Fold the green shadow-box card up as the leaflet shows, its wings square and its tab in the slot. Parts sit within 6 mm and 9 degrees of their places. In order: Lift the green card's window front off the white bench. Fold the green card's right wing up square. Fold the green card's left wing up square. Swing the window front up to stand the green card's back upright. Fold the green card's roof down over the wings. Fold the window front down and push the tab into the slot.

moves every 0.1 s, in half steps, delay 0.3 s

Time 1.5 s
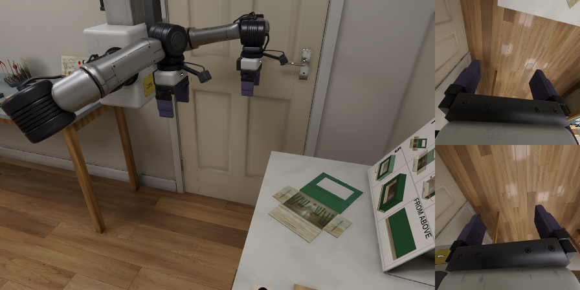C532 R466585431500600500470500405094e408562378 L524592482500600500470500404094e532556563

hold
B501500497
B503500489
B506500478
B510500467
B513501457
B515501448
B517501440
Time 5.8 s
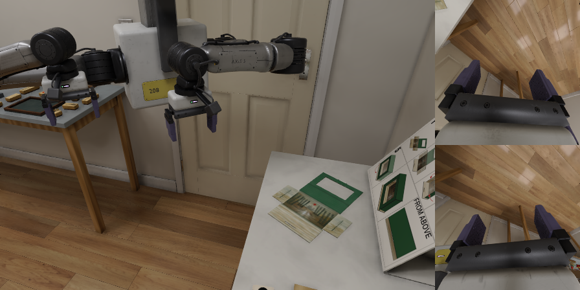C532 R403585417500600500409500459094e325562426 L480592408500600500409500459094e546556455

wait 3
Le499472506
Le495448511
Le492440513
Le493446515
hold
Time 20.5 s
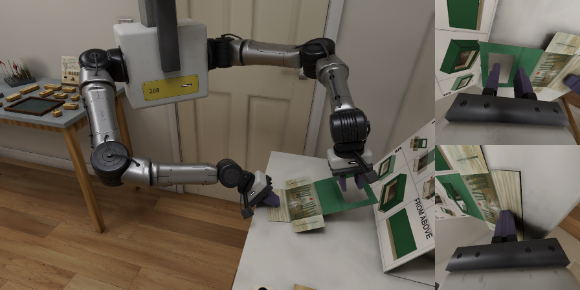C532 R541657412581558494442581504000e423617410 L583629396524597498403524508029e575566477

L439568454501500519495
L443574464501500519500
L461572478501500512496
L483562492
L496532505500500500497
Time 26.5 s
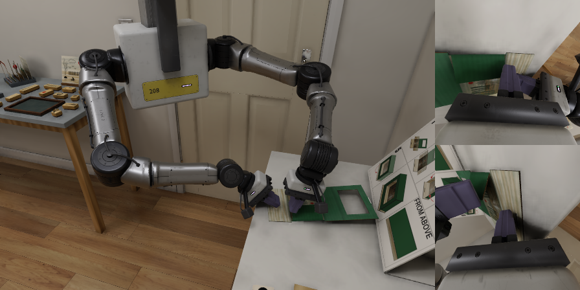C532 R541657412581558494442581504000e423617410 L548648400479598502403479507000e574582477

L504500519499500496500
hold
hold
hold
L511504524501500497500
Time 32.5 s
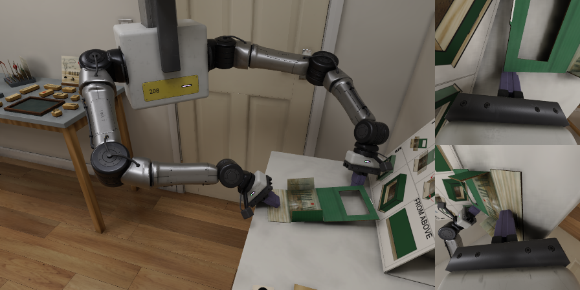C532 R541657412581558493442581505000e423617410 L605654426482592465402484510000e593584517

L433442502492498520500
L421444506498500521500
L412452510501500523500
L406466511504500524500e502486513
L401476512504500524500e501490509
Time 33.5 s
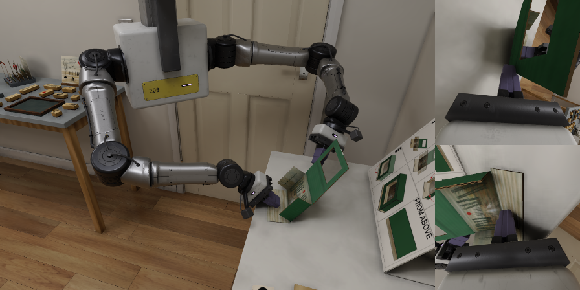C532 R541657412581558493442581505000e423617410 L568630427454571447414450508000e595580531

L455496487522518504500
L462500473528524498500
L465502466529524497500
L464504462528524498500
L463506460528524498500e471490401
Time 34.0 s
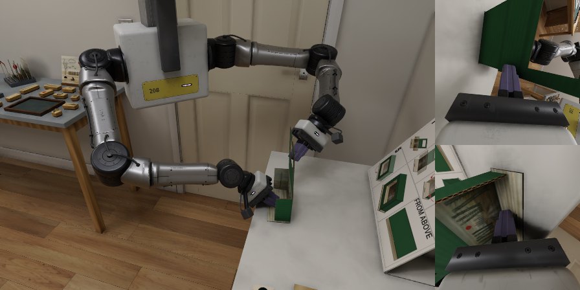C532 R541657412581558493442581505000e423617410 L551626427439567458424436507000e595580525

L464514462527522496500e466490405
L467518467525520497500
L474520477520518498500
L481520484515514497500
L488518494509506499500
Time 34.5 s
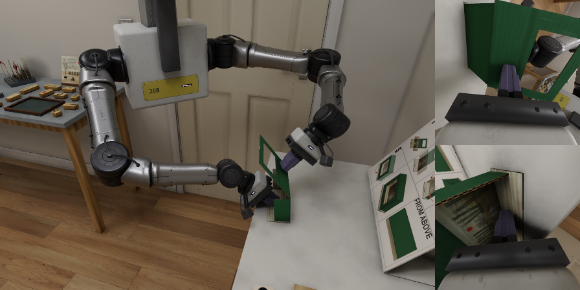C532 R541657412581558493442581505000e423617410 L542627416435575491424435508000e588578500

L492516498
L497512502
hold
hold
R499500503499500491500
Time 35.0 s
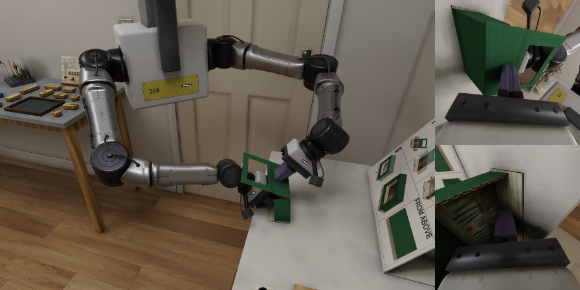C532 R541657412581558493442581505000e423617410 L538631412436576507424435507000e582580488

R494482502498500480500 L499502503
R465478505499506481500
R431486506500512490500
R406496509502510499500e408528500 L499504498500504500500
R397496513501504504500 L499508498500506500500
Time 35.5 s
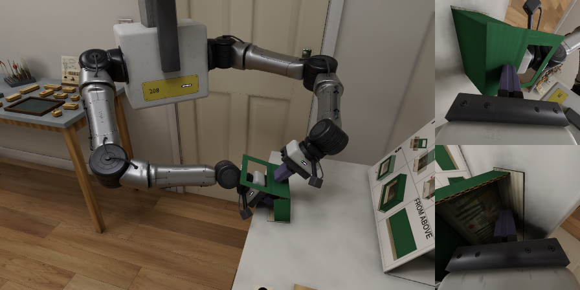C532 R540655412585552493448585504000e420620411 L538632412436576507424435507000e582580488

R395484514500500507500 L502508496
R403470514501498509500 L511508498499502498500
R434440509504498512500 L516508499
R471412503503500515500 L518508498500500500500
R504398499502500518500 L519506496
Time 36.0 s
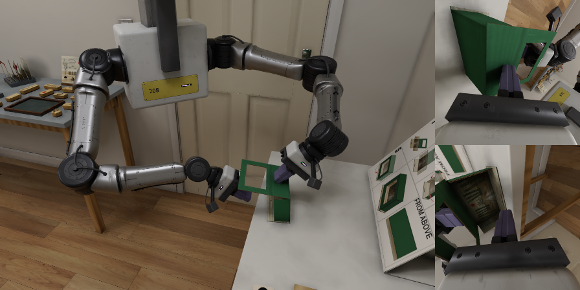C532 R517652415585551488450586507000e396626410 L538632412436576509424435509000e582581487

R528406498504500519500 L520504498
R547440494501500516500e570434474 L513506498
R556476493501498512500 L507508500
R538496496
hold
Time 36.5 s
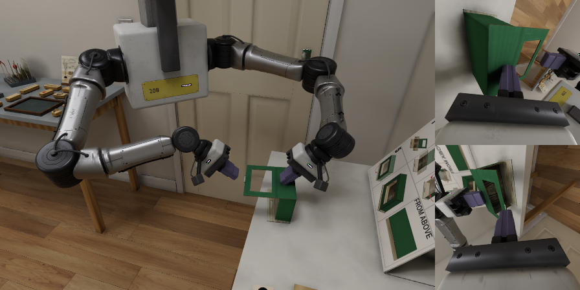C532 R510630416577563489438578510000e395609401 L542633412436576509424435510000e581581487

R498502501
hold
hold
hold
R509528499500502500500 L503508501
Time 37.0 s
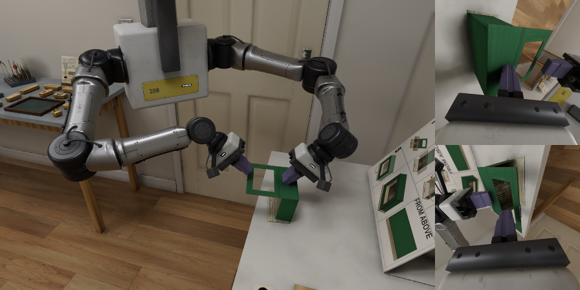C532 R518627415574567490434575509000e405603400 L543633411436576509425435510000e581582487

R518556498500504500500 L506510501
R517562500
R514554500
R516554499
R523552499
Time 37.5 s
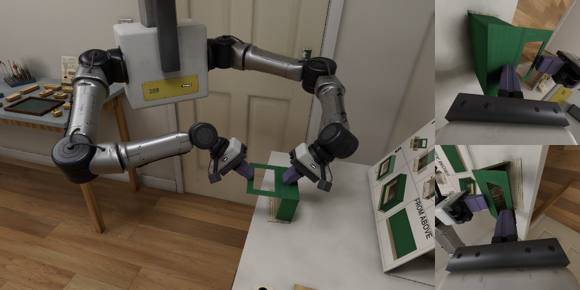C532 R520633414574567489434575510000e406607401 L544633411436576509425435510000e581582487

R531546496
R534538496
R534530496
R531522496
R527514496
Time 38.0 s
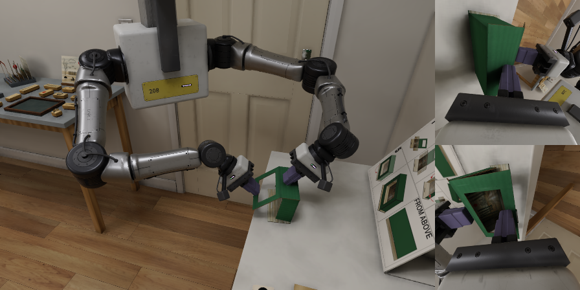C532 R526647414574566489434575510000e411614405 L544633411436576509425435510000e581582487

R522510497
R516506499
R510504500
hold
hold
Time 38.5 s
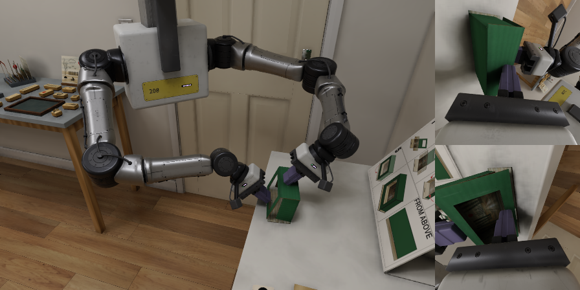C532 R534652412574566489434575510000e419616408 L544633411436576509425435510000e581582487

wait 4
R499502503
hold
hold
hold
R501502502 L499510503
R503504501 L497510502
R506504501 L495510503
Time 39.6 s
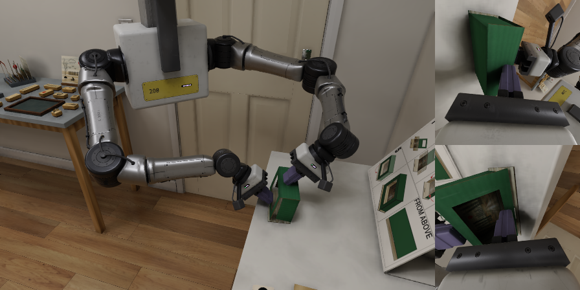C532 R535653412574566489434575510000e420616409 L544633411436576509425435510000e581582487

R506502501 L493510505
R504500499 L495508503
R504500499 L493508505
R506502498 L491510504
R507502500 L491510504
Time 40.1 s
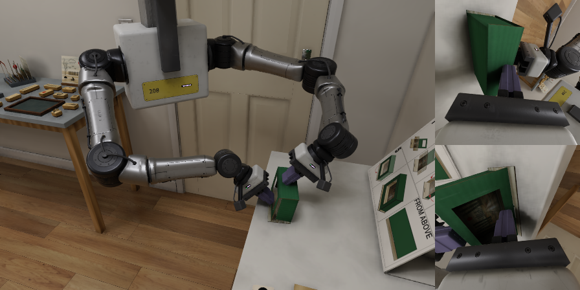C532 R536653412574567489434575510000e421617409 L543633411436576509425435510000e581582487

R504502499 L488510504
R503502501500500500500 L483512504
L483512504
R503502501 L483512504
L486514505
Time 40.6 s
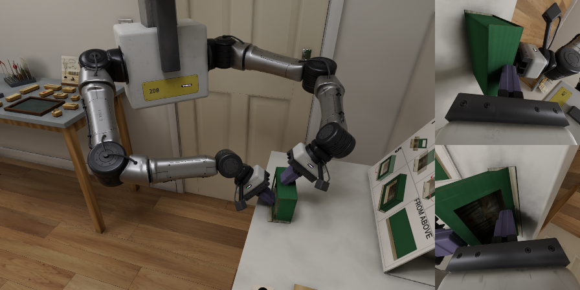C532 R537653412574567489434574511000e422616409 L542633411436576508424436510000e582582487

hold
hold
R491500501 L491502504e500492500
R478494503500500500530 L492486503500500500530
R457480508500500500500 L503462501
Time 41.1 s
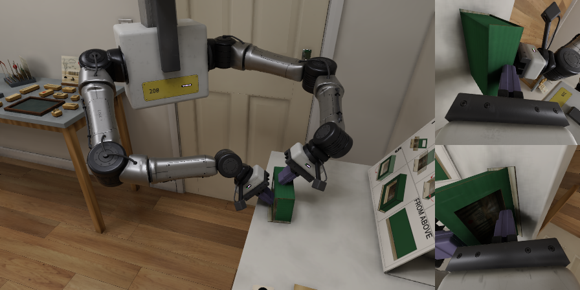C532 R536653412573567489434574511000e421616409 L540634412436576508424436510000e582582487

R444462510 L518438498
R441444506 L524426496
R444430507 L523426494
R456428506e472480488 L519438496e499466498
R472436505e478462481 L513452498
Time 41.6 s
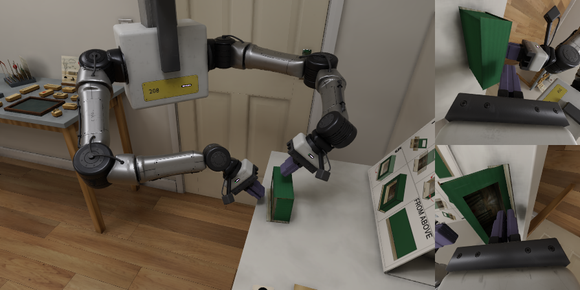C532 R526648414574567489434574510009e413616406 L542624412436576508424436510002e582578488

R487460502e489462484 L507474500
hold
R498500501
hold
hold
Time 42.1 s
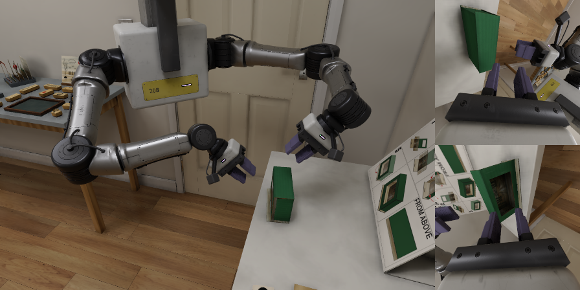C532 R518632415574567489434574510030e405607401 L546611411436577508424436510030e583570488

hold
R501500497 L501500497
L501498497
R501500497
R502500499
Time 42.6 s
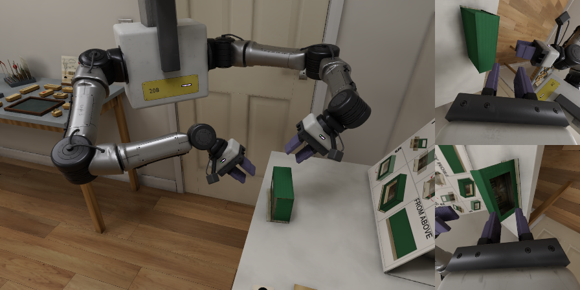C532 R518632415574567489434574510030e405607401 L546611411436576508424436510030e583570488

hold
hold
hold
hold
hold
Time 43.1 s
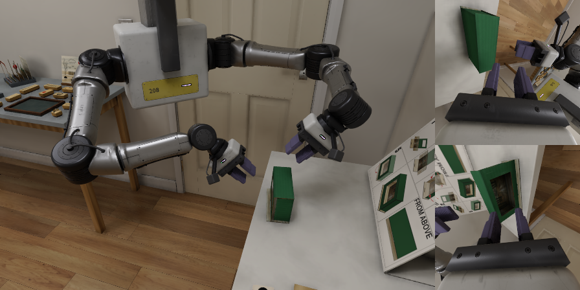C532 R518632415574567489434574510030e405607401 L546611411436576508424436510030e582570488

hold
hold
hold
hold
hold
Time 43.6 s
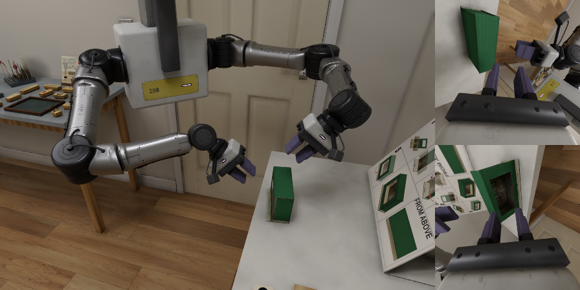C532 R518632415574567489434574510030e405607401 L546611411436576508424436510030e582570488

done
